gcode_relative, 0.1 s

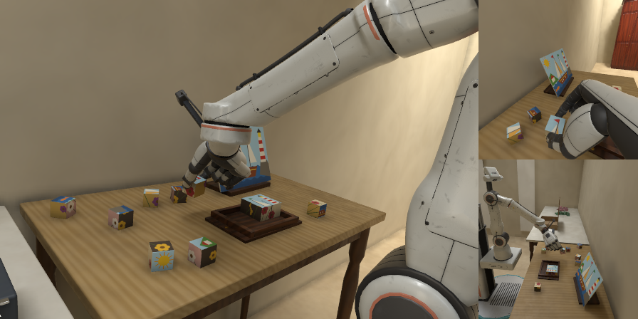R 600 -75 112, 64 7 -77, 21 -97 8, 18, tips 21 40 176, 22 95 178, 9 64 89, -15 61 80, -31 60 72. Base. Camera -23 416 349, 69 -70 -21, -69 -71 11

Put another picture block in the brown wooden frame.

G91 G1 X-2.4 Y-5.5 Z0.1 A-0.2 B0.0 C3.4 S3.1
